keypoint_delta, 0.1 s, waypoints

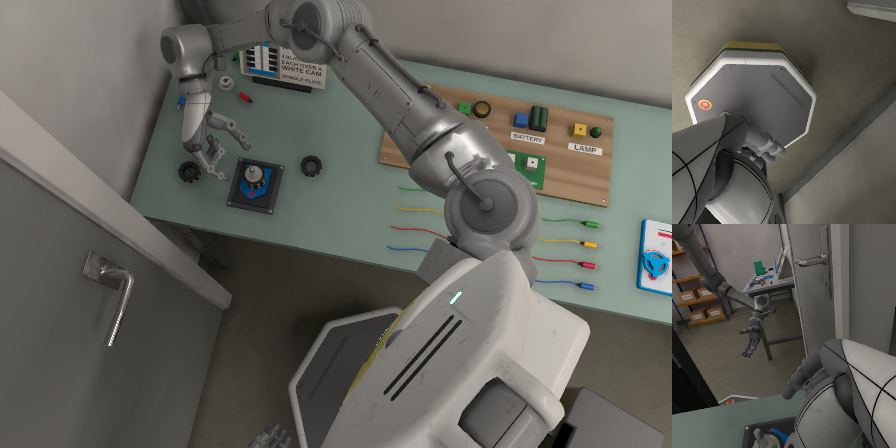R -196 1013 431, 61 70 -36, -52 2 -85, 39, tips 12 11 134, 16 87 135, 7 47 78, -11 43 70. L -123 1192 -97, 63 -2 78, -13 -99 9, 104, tips 9 10 133, 25 -112 135, 6 -113 135, -11 -113 131. Base. Camera 1920, 1 96 28, 100 -1 0

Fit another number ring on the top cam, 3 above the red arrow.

R502492509501499489483500483t499494500i500506500m500500501r500500501 L500500501501500499500500499m500500500 B499500500
